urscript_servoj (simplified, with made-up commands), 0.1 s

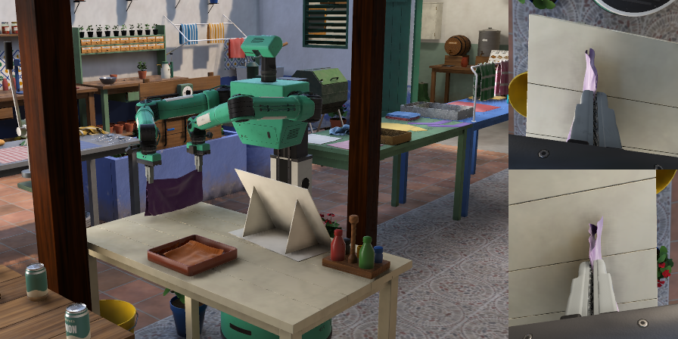R joints 84 31 -91 84 -95 86 55, 664 -162 181, -1 0 -100, -3 -100 0, 2. L joints 97 -5 -106 104 93 -73 106, 381 -150 180, 0 1 -100, 3 100 1, 2. Torso joints 701. Base. Camera 2434 1943 887, -74 -63 -24, -65 76 -1
right: servoj([1.4650, 0.5438, -1.5853, 1.4584, -1.6540, 1.4985, 0.9526])
right: rq_move(249)
left: servoj([1.6863, -0.0949, -1.8486, 1.8079, 1.6175, -1.2695, 1.8477])
left: rq_move(250)
set_torso([0.701])
set_base([0.000, 0.000, 0.0000])

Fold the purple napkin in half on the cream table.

right: servoj([1.4570, 0.5484, -1.5874, 1.4575, -1.6593, 1.4901, 0.9474])
right: rq_move(242)
left: servoj([1.6785, -0.1016, -1.8540, 1.8004, 1.6083, -1.2644, 1.8495])
left: rq_move(255)
set_base([0.000, 0.000, -0.0005])
